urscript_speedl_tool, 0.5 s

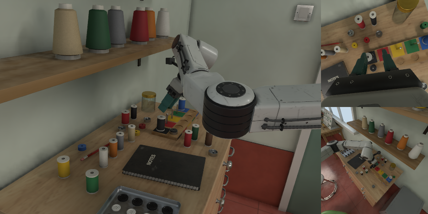R 45 333 873, -43 87 25, 50 0 87, 44. Base. Camera 1281, 3 36 93, 100 -7 0

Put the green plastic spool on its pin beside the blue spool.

speedl(in_tool([-0.011, -0.243, -0.001, 0.17, 0.01, -0.32]), a=5)
rq_move(135)
set_base([0.000, 0.000, 0.000])
